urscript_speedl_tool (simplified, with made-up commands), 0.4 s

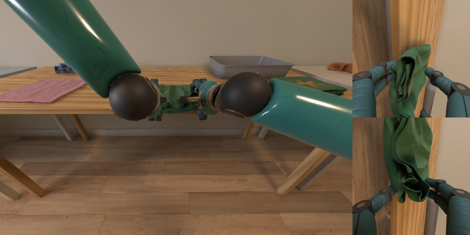R 71 194 391, -17 47 87, -11 -88 45, 51, tips 0 -35 145, 12 33 146, -12 33 146. L -67 196 386, 0 47 88, 0 -88 47, 51, tips 0 35 145, 12 -33 146, -12 -34 146. Base. Head 0 34. Camera 236, 0 57 82, 100 0 0

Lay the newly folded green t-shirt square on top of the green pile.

right: speedl(in_tool([0.002, -0.011, -0.007, 0.00, 0.00, 0.00]), a=5)
right: rq_move(178)
right: set_thumb([0.000, 0.018, 0.000])
right: set_index([0.000, -0.017, 0.000])
right: set_middle([0.000, -0.016, 0.000])
left: speedl(in_tool([0.003, -0.012, -0.014, 0.00, 0.00, 0.00]), a=5)
left: rq_move(176)
left: set_thumb([0.000, -0.022, 0.000])
left: set_index([0.000, 0.016, 0.000])
left: set_middle([0.000, 0.017, 0.000])
set_base([0.000, 0.000, 0.000])
set_head([0.00, 0.00])
